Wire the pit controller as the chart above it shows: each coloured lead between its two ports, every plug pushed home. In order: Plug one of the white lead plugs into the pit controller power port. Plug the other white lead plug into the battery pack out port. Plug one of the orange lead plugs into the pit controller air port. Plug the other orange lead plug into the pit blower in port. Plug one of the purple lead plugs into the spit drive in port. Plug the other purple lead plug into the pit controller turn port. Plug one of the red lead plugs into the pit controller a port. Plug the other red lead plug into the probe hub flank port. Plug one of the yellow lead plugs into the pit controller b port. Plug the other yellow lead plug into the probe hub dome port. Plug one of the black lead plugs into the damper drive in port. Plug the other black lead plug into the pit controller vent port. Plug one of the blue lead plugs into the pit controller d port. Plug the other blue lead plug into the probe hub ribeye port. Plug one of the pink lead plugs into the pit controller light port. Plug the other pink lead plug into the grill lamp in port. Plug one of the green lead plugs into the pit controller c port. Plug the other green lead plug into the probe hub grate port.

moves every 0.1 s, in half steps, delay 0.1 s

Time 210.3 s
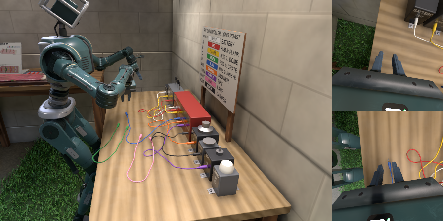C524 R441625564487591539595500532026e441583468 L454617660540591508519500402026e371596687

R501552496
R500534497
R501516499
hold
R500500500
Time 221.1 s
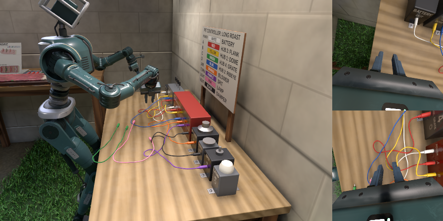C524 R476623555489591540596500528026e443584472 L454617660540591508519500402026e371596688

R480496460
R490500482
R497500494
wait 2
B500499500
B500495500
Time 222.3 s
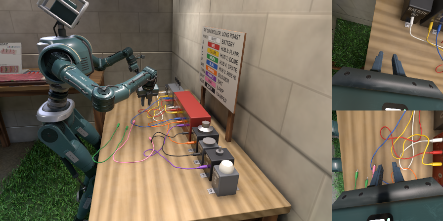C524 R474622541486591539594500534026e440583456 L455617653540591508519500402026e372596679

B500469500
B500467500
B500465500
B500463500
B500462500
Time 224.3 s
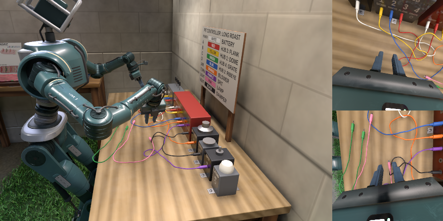C524 R483622490486591539594500534026e449583407 L465617602540591508519500402026e382596630

R499514501
R499528504
R499550507
R499560510
R497554509
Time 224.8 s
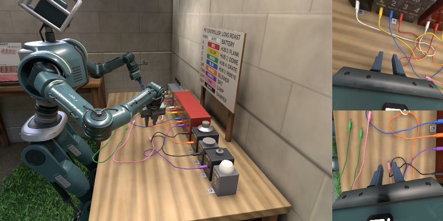C524 R483628490486591539594500534026e449585407 L465617602540591508519500402026e382596629

R497534506
R499516501
hold
hold
R500500500
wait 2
R496498513490502496500
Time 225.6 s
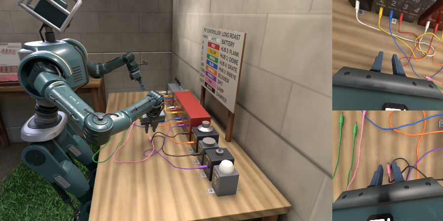C524 R483636492486591539594500534026e448588408 L465617602540591508519500402026e382596629

R489498526481504493500
R488496533477506492500
R490500529479506494500
R493508519
R496520507496500499500
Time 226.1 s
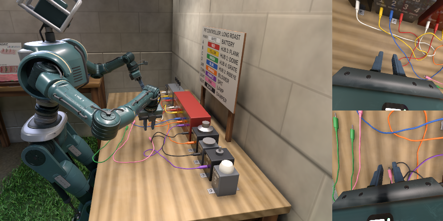C524 R481636497492596525595500531026e453588416 L465617602540591508519500402026e382596629

R500530500
R500534500
R500534500
R500530500
R500522500
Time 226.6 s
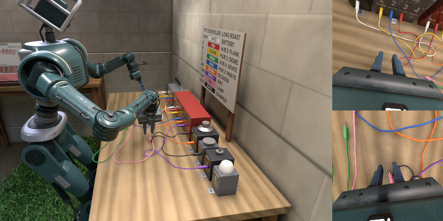C524 R480643498492597523595500531026e453591418 L465617602540591508519500402026e382596629

R500512497
R504504490
R507500481
R508500477
R508498474
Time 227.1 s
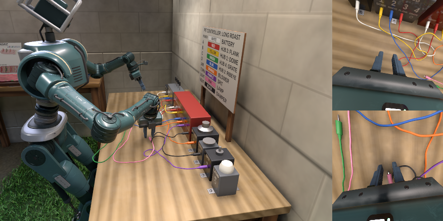C524 R481646496492597523595500531026e452592416 L465617602540591508519500402026e382596629

R508498474
R509498476
R509500476
R508500477
R505500486
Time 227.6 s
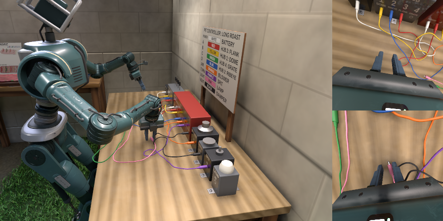C524 R483646490492597523595500531026e450590412 L465617602540591508519500402026e382596629

hold
R500500500
R500500500500500500474
hold
hold
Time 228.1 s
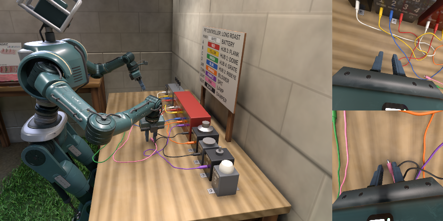C524 R484646488492597523595500531023e449590411 L465617602540591508519500402026e382596629

hold
hold
hold
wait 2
R500484500
R500466500500504500500
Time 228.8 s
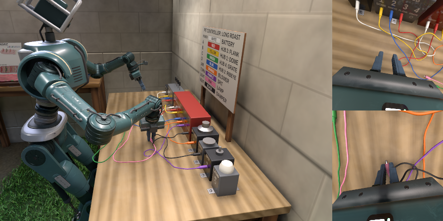C524 R484646488492597523595500531011e449590411 L465617602540591508519500402026e382596629

R500446500501516501500e504476487
R500436500503534500500
R509442503504550501500
R517458508507560501500
R530478512507564501500
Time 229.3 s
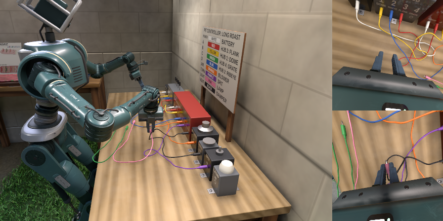C524 R485632488499596527600500502011e449585407 L465617602540591508519500402026e382596629

R537492516506566500500
R542498517507566498500
R543500519506566497500
R543500521506566497500
R543500521504566496500
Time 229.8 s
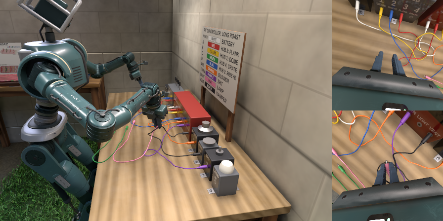C524 R494630492516595528587500450011e450587411 L465617602540591508519500402026e382596629

R544500520505564494500
R547502523505562494500e518508542
R552504524503562494500
R553508523503560494500
R553524520501548496500
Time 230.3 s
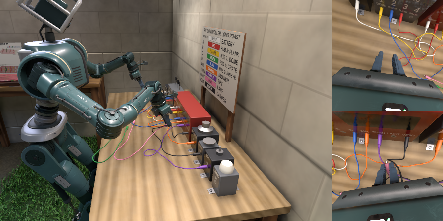C524 R507630498534592517544500410011e455590422 L465617602540591508519500402026e382597629

R553534517501534496500
R543532513500518497500
R531522508
R517512502
hold
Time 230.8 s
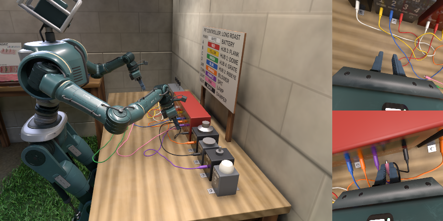C524 R519637501540591507518499402011e458593434 L465617602540591508519500402026e382597629

hold
hold
hold
R501500496
R503500491500500503500
R504500490499502507500
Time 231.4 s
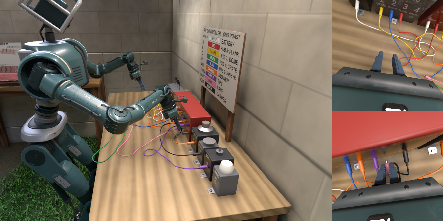C524 R520638501540591507518500402011e458593434 L465617602540591508519500402026e382597629

R505498491499502510500
R504498493499500507500
R504498493
R503500494
hold
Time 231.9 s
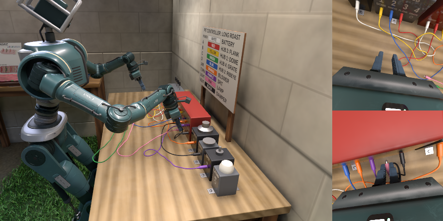C524 R521637499535593506518500402011e458592434 L465617602540591508519500402026e382597629

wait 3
R503500500
R508500500500502500500
R514500502
R516500504
R513500504
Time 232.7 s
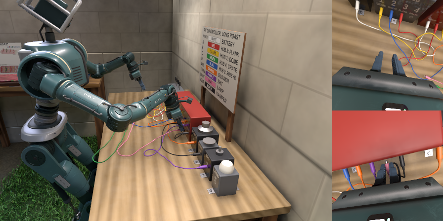C524 R523637499535593506517500401011e459591435 L465617602540591508519500402026e382597629

R513500501500500500500
R517500502
R520500502
R520500502
R516502501
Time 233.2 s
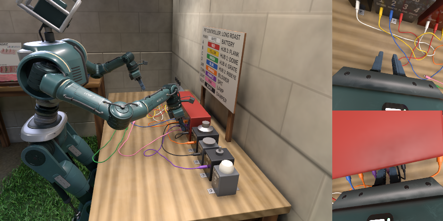C524 R525637499533594506517500401011e460590438 L464617602540591508519500402026e382597629

R506502500
R499502499
R497500497
hold
hold
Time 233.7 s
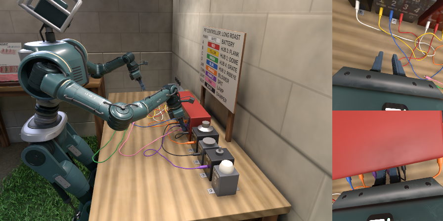C524 R525637499535593506517500401011e460591437 L465617602540591508519500402026e382597629

R499500499
R500500500499500501510
R500500500499500501507
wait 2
R499500499501500499500
R494500497503500494500
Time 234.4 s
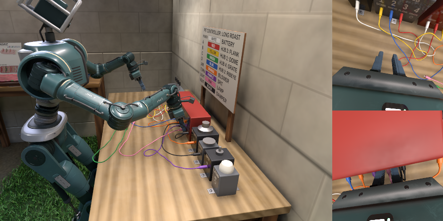C524 R525637499535594506517500401018e460591437 L465617602540591508519500402026e382597629

R490500496501498490500
R490500499501498493500
hold
hold
R500500500500500500482
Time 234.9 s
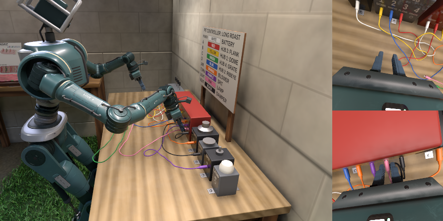C524 R523637499539592507518500402018e458592434 L465617602540591508519500402026e382597629

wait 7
R500500500
hold
R503498500
R506498500
R514500502e506490505
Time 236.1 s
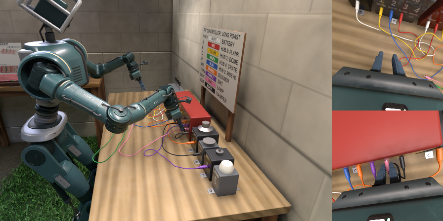C524 R523637499539592507518500402011e458592434 L465617602540591508519500402026e382597629

R521500504
R521500504
R519500504
R508500500
R499500499
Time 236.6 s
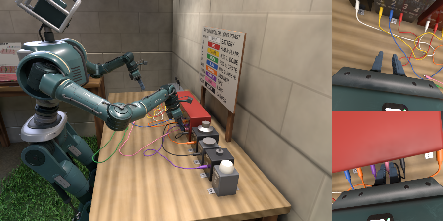C524 R524637499537593506518500402011e459590436 L464617602540591508519500402026e382597629

R497500497
hold
hold
R500498500
R503498500500500500515
hold
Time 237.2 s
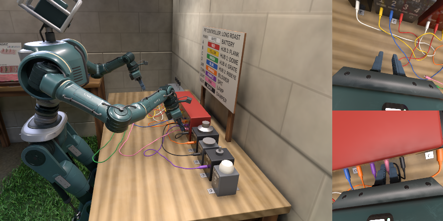C524 R524637499539592507518500402011e459591434 L465617602540591508519500402026e382597629

R503500500
hold
R499498501
R490486499
R479472499500498500500
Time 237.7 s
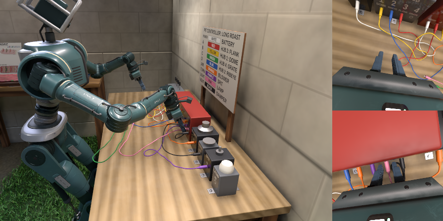C524 R524637499539592507518500402026e459591434 L465617602540591508519500402026e382597629

R458462507500486500500
R440462517499472499500
R426476529500462500500
R420494538500456500500
R422502542500452500500
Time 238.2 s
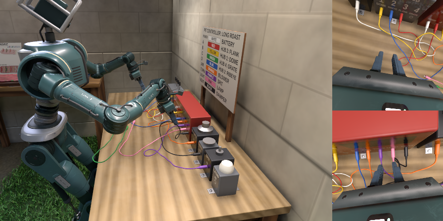C524 R509629504537591516539500408026e457591428 L465617602540591508519500402026e382597629

R426502540500448500500
R428502542500446500500e498498493
R429502540500446500500
R430500542501446501500
R429502540501446501500
